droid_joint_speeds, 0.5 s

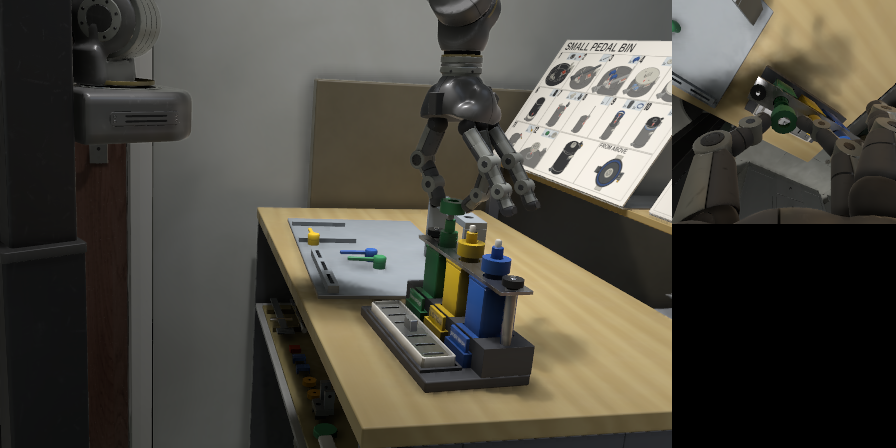R joints 46 34 -12 101 -6 50 11, 376 -471 1029, 1 -5 -100, 8 -99 5, 32, tips 0 -29 176, 30 111 168, 0 27 178, -30 110 168. Torso joints 866. Base. Camera -450 -1146 1234, 64 73 -24, 76 -65 6

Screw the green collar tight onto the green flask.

[0.01, 0.09, 0.02, 0.05, 0.08, -0.19, 0.04, 0.89, 0.000, -0.005, 0.000, 0.000, -0.006, 0.003, 0.000, 0.007, 0.000, 0.000, -0.006, 0.004, 0.000, 0.000, 0.000, 0.000]
